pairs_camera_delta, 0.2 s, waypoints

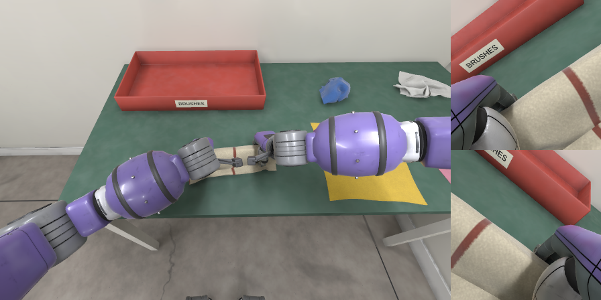R 109 24 631, 0 57 82, -14 -81 57, 26, tips 15 27 123, 21 66 124, 4 70 124, -12 70 121. L -53 43 618, 0 57 82, 14 81 -57, 29, tips 16 -26 123, 21 -69 124, 4 -71 124, -13 -76 121. Base. Head 0 55. Camera 548, 0 -57 -82

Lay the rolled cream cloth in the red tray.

R: position x=+1 y=+2 z=-1 rotation rx=-0.6 ry=+0.0 rz=+0.0 grip=-26 thumb thumb_x=+0 thumb_y=+11 thumb_z=-3 index index_x=+0 index_y=-10 index_z=-1 middle middle_x=+0 middle_y=-10 middle_z=-1 ring ring_x=+0 ring_y=-10 ring_z=+0 | L: position x=+0 y=+2 z=-2 rotation rx=-0.3 ry=+0.1 rz=+0.0 grip=-29 thumb thumb_x=+0 thumb_y=-12 thumb_z=-3 index index_x=-1 index_y=+12 index_z=-1 middle middle_x=+0 middle_y=+11 middle_z=-1 ring ring_x=+0 ring_y=+3 ring_z=+0 | base forward=+0 left=+0 turn_left=+0.0 | head pan=+0.2 tilt=+0.0
